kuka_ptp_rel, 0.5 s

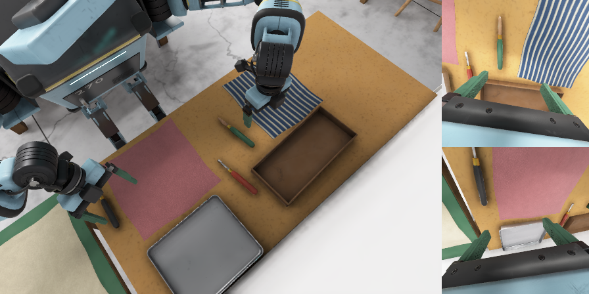R joints 124 52 -77 128 82 -81 62, 477 -160 135, 36 24 -90, -27 95 15, 110. L joints 134 53 -90 100 -81 98 -132, 522 293 136, 0 0 -100, 0 100 0, 110. Torso joints 337. Base. Camera 770 -22 796, -33 21 -92, 62 78 -4

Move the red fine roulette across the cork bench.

R: PTP_REL {A1 -0.75, A2 1.52, A3 1.84, A4 2.77, A5 12.49, A6 -13.85, A7 13.62}
L: PTP_REL {A1 0.15, A2 -0.04, A3 0.06, A4 -0.04, A5 0.07, A6 0.13, A7 0.02}
SET_torso({t1 -1.1})
